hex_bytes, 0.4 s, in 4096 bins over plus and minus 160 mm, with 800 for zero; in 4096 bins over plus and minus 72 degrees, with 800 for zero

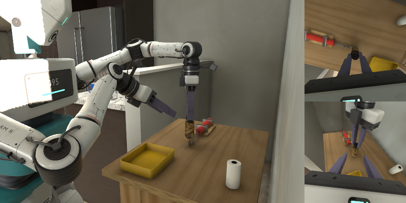R 49 217 777, 68 58 44, 54 0 -84, 64. L 148 254 839, 0 100 0, -10 0 -100, 29. Base. Camera 391, 0 22 97, 100 2 0

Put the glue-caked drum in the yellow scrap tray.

8008008008008008007FF8028017FB80180148DFFE800800800
